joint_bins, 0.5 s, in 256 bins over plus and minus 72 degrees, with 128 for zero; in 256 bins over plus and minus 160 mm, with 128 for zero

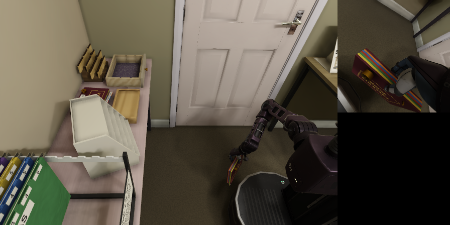R joints -1 72 -56 130 13 -68 100, 245 -263 333, -26 14 -95, 84 -46 -30, 23, tips 12 17 105, 20 53 105, 5 52 105, -8 36 47, -18 35 43. Torso joints 270. Base. Camera 660 471 1466, 3 -71 -70, -100 -8 3

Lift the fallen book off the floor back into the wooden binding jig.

127 128 128 128 128 128 128 26 128 128 128 128 128 128 128 128 128 128 128 128 128 128 128 165 128 128 128
